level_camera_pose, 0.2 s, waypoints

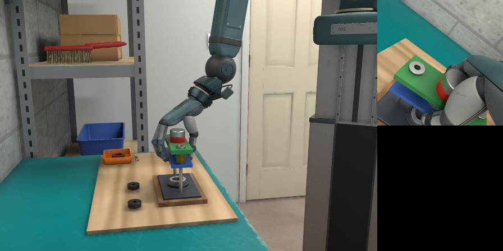R -30 251 855, 0 99 -16, -98 -2 -18, 41, tips 15 18 125, 24 74 126, 6 74 125. Base. Camera 350, 0 21 98, 100 1 0
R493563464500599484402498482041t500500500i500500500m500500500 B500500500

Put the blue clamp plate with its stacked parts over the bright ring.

R493563464501599484402498482026t503539487i498479494m499480493 B500500501
